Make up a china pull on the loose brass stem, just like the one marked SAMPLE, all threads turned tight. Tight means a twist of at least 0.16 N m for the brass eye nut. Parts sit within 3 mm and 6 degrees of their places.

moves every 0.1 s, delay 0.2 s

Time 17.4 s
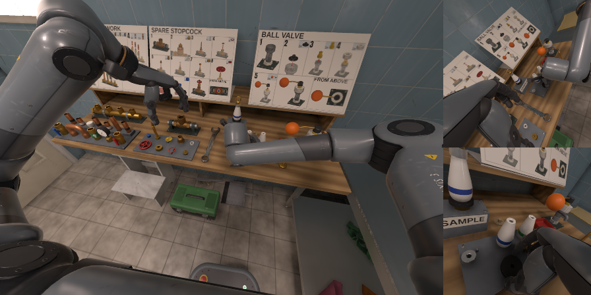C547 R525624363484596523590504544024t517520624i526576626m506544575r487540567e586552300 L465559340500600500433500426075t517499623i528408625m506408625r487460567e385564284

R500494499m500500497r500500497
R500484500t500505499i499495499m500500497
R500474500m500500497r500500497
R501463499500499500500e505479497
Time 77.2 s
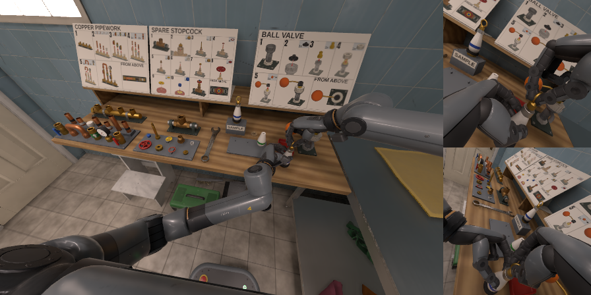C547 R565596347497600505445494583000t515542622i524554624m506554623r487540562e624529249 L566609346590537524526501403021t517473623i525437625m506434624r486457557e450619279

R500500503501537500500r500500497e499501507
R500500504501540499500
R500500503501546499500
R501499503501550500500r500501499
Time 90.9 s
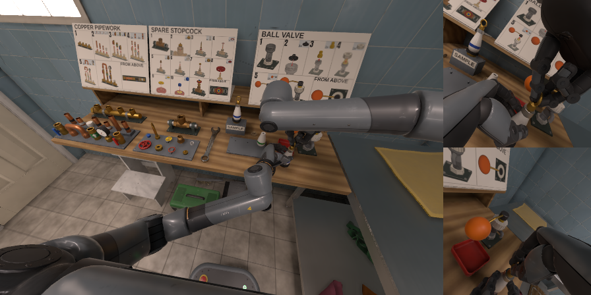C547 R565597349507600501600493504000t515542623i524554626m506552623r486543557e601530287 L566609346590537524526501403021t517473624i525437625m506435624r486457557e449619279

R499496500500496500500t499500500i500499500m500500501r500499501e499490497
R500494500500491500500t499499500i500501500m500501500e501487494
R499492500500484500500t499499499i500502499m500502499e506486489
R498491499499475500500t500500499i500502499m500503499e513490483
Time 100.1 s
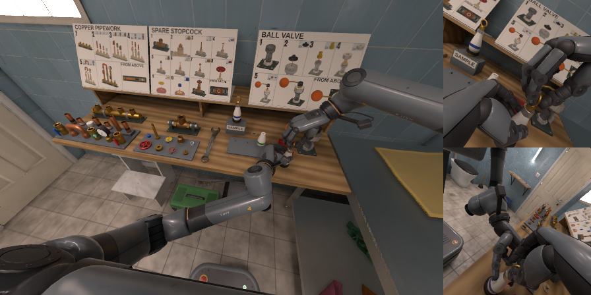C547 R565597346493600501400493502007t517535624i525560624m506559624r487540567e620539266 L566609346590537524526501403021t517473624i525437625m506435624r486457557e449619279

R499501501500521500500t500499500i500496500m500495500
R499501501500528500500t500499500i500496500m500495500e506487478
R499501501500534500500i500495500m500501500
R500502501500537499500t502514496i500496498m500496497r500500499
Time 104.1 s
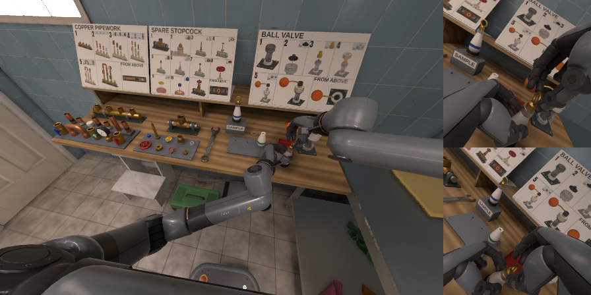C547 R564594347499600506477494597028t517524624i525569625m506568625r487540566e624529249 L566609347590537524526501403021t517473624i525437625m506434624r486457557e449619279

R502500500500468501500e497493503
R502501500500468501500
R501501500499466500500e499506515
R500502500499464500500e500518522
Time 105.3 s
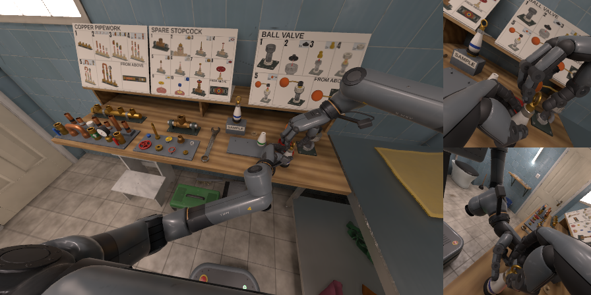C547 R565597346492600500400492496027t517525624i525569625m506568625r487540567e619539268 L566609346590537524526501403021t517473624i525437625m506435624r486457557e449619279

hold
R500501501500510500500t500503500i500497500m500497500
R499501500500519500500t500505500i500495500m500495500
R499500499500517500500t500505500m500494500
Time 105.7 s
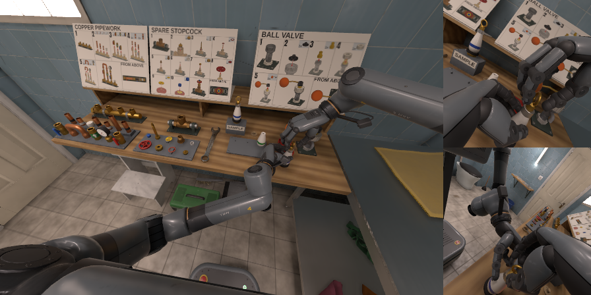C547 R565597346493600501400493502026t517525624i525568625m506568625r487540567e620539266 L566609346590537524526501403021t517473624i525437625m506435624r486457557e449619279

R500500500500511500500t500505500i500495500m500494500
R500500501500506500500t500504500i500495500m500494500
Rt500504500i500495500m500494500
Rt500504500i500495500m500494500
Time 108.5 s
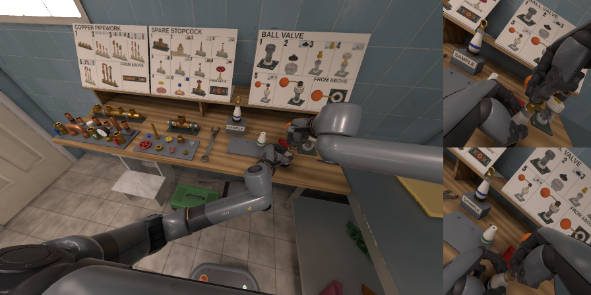C547 R564597349501600508521492598000t516540623i524552624m506550624r486542556e623535257 L566609347590537524526501403021t517473624i525437625m506434624r486457557e449619279

R500501502500531499500
R501500501500523500500
R501500501500512500500
hold
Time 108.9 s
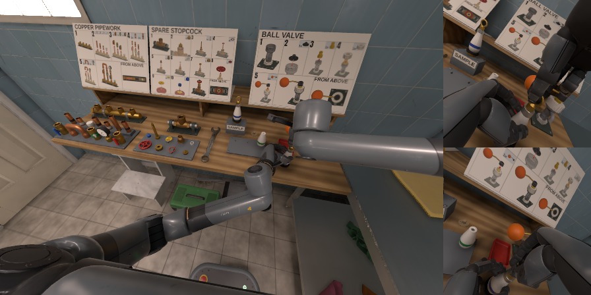C547 R564597349504600506561492579000t516540623i524552624m506550624r486542556e618537269 L566609346590537524526501403021t517473624i525437625m506435624r486457557e450619279

Rt506526488m500487492r500501500
hold
R500500500499502500500
R500500501500509500500
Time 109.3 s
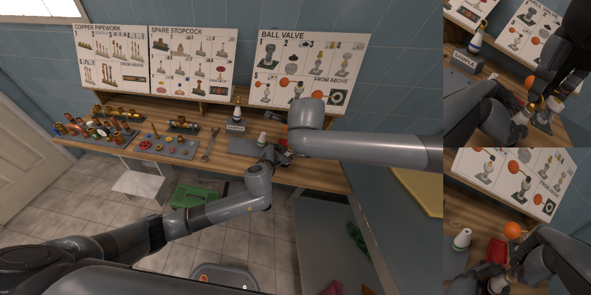C547 R564597349505600506564492577000t516540623i524552624m506550624r486543556e617537270 L566609346590537524526501403021t517473624i525437625m506435624r486457557e449619279

R500500501500518500500e490499516
R501500501500529500500
R501499502500535500500e479502528
R501499501500532500500e480495523
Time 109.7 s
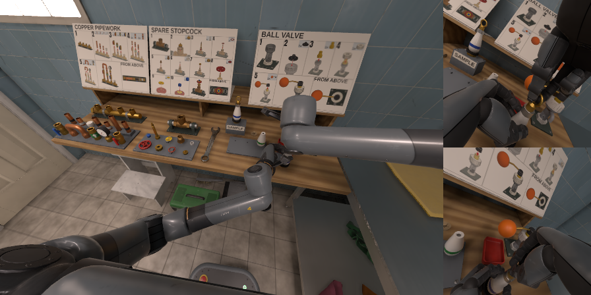C547 R564597349506600505582493557000t516540623i524552624m506550624r486543556e613537277 L566609346590537524526501403021t517473623i525437625m506434624r486457557e449619279

R501499501500523500500e482487516
R500499500500513500500
hold
hold
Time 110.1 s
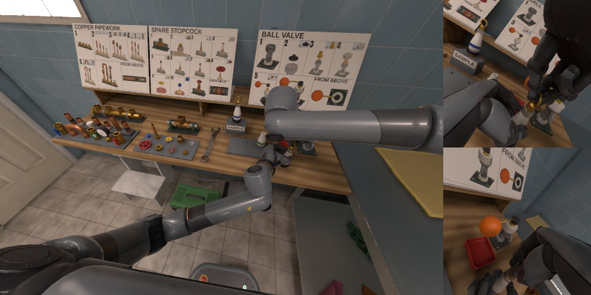C547 R565597349507600502597493525000t516540623i524552624m506550624r486543556e606534285 L566609346590537524526501403021t517473623i525437625m506435624r486457557e449619279

Rt507526488m500486491
R500499501500501500500e499496500
R500499501500508500500e493490504
R501498500501515501500e487484507
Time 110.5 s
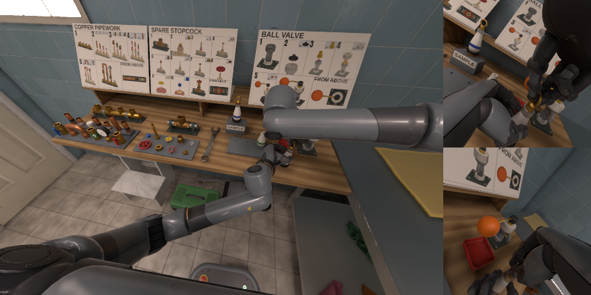C547 R565597349507600502597493524000t517540623i524552624m506550624r486543556e605534285 L566609346590537524526501403021t517473623i525437625m506434624r486457557e449619279

R501498501501517501500e486484507
R501498501500516500500e487489507
R501498500500510500500
R500498500
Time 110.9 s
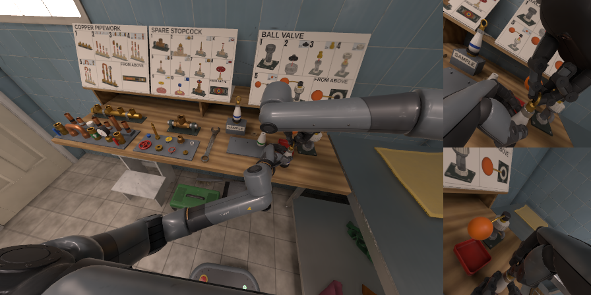C547 R565597349507600500600493500000t518540623i524552624m506548623r486543556e599528288 L566609346590537524526501403021t517473623i525437625m506434624r486457557e449619279

Rt503523490m500486492
hold
Rt502518492i499491496m500489493
R500499500500497500500t501506498i500497499m500496498e499494498
R500498500500494500500t500499499i500501500m500501499e499489496
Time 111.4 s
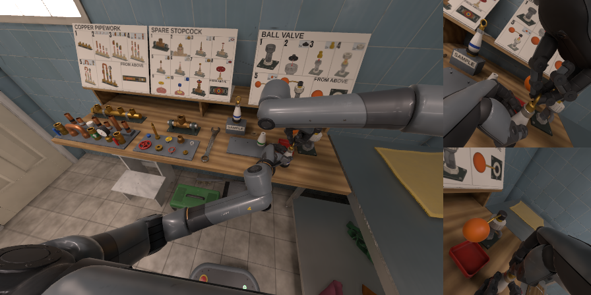C547 R565597349507600500600493498000t519542623i524550623m506548624r486543556e599528288 L566609346590537524526501403021t517473623i525437625m506434624r486457557e449619279

R499497500500488500500t500499500i500502500m500502500e502487493
R499496500499480500500t500498500i500502500m500502500
R498495499499470500500t500498500i500502500m500502500
R497495498499461500500t500494500i501506500m500506499r500499502
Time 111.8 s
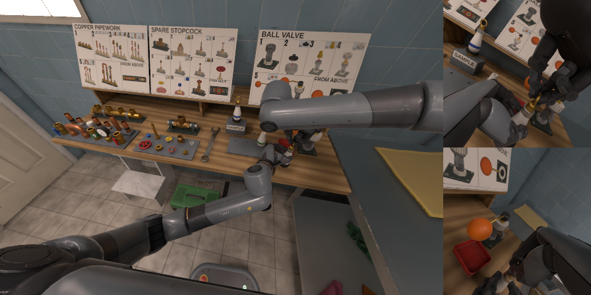C547 R565597349507600501599493513000t518540623i524552624m506551624r486543556e601524285 L566609346590537524526500403021t517473623i525437625m506434624r486457557e449619279

R498496497499452501500t499486500i501515501m500514500r500499505
R499499497499446501500t499485501i501515501m500516499r500499505
R499501497499444501500t499491501i501509501m500515500r500499505
R500502497499444501500m500505500r500499505
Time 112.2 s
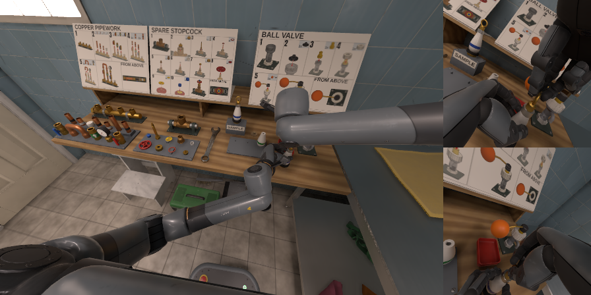C547 R564594349505600505571493570015t518531623i525563624m506562624r487542559e614524270 L566609346590537524526500403021t517473623i525437625m506434624r486457557e449619279

R501502497500448502500m500499501r500499504
R502502497500453502500r500499503e510500465
R503501498499458501500
R502500500499464501500
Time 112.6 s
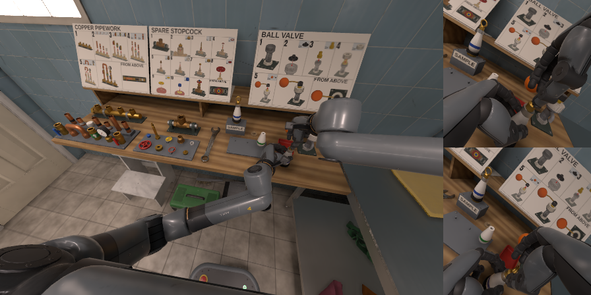C547 R563594347500600507498493600028t517525624i525568625m506570625r487541565e622527251 L566609347590537524526501403021t517473623i525437625m506434624r486457557e449619279

R502501500499468501500r500500501
R502501500500469501500
R502501500500469501500
R501501499499468500500e499506514
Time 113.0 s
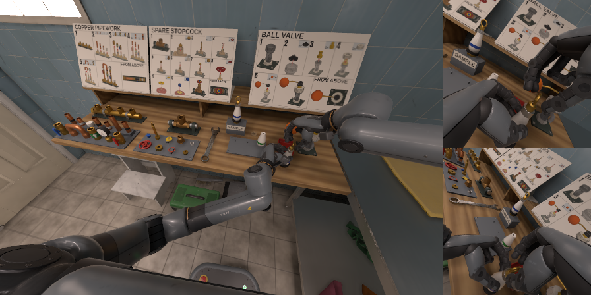C547 R564595346497600506447493584027t517525624i525568625m506569625r487540567e622525249 L566609346590537524526501403021t517473623i525437625m506434624r486457557e449619279

R499502499499468500500e500515518 Lt502473491m500514494
R500503500499467501500e500520521
R500504500500464501500
R500504500500464501500
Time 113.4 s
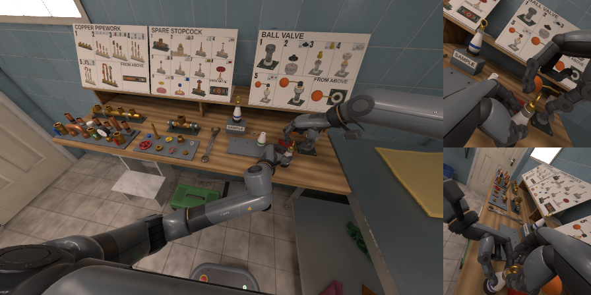C547 R565595346495600504414493551027t517525624i525568625m506568625r487540567e622530256 L566609346590537524526501403021t517473623i525437625m506434624r486457557e449619279

R500504500500472500500
R500503500500482500500
R501502500499492500500
hold
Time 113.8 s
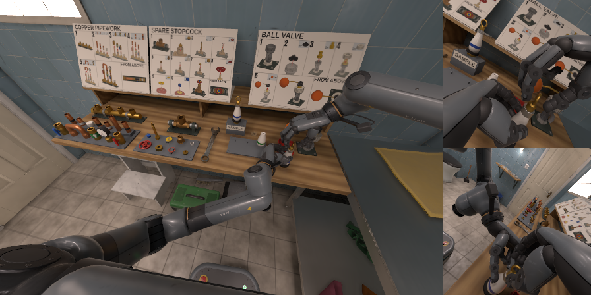C547 R565597346493600501401492507027t517525624i525568625m506568625r487540567e619535266 L566609346590537524526501403021t517473624i525437625m506435624r486457557e449619279

R500500501
hold
hold
R500501501500516499500t500501500i500498500m500498500
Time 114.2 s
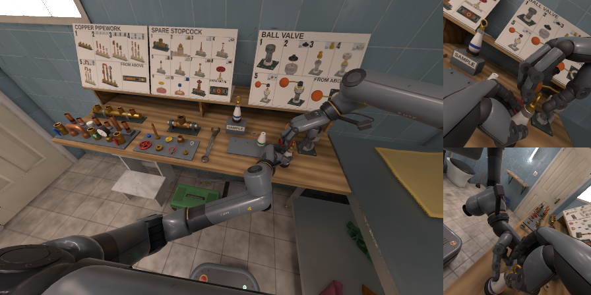C547 R565597346492600500400492503027t517525624i525568625m506568625r487540567e619536267 L566609346590537524526501403021t517473624i525437625m506434624r486457557e449619279

R499501501500531499500t500505500i499494500m500495500
R499500499501529500500m500495500
R499500500501520501500t500505500i499494500m500494500
R500501501500510501500t500505500i499494500m500494500
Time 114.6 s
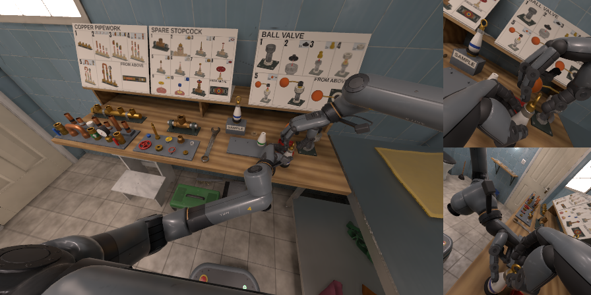C547 R565597346494600502405493531021t517527624i525565625m506565625r487540567e622533259 L566609346590537524526501403021t517473624i525437625m506434624r486457557e449619279

R500501501t499505500i499494500m500494500
Rt499505500i499494500m500494500
Rt500505500i499494500m500494500
Rt500505500i500495500m500494500
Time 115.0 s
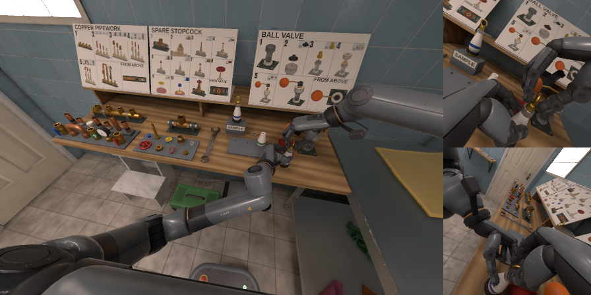C547 R564597346493600503410492543008t517533624i524557625m506558625r487540567e622533257 L566609346590537524526501403021t517473624i525437625m506435624r486457557e449619279

R500500501500501500500t500502499i500498499m500499499
R500501501500509499500t501509497i500495498m500497498r500500499
R500501501500518499500t503520492i499490495m500493495r500500497
R500501502500525499500t504529486i499486493m500487492
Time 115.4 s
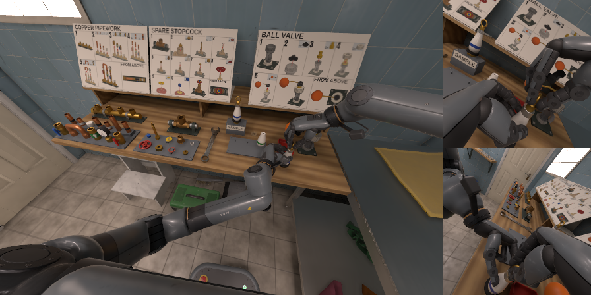C547 R564597346493600503411493545001t516536624i524553625m506553625r487540567e623532256 L566609346590537524526501403021t517473624i525437625m506435624r486457557e449619279

R501501503500530500500t505528487r500500497
R500501503500530500500m500485492r500500497
R500501502500526500500r500500497
R500501502501518500500i499487495r500500497e500498496
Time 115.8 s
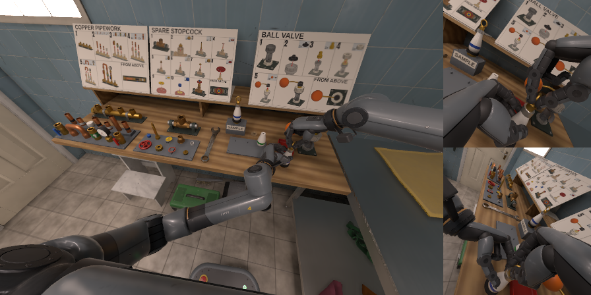C547 R564597347495600505434493575000t514539622i524551624m506554624r487540563e624530250 L566609347590537524526501403021t517473624i525437625m506434624r486457557e450619279

R500501502501509500500
Rt509526489r500500497
hold
R502501501499500500500
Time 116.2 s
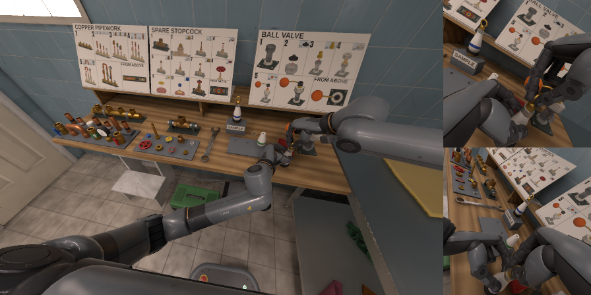C547 R564597347496600507452492587000t512539622i524550624m506553624r487540560e624530249 L566609347590537524526500403021t517473623i525437625m506434624r486457557e449619279

Rt511526488i499488494r500501499
R501501501
R501501501500505500500
R501501502500515499500r500501499
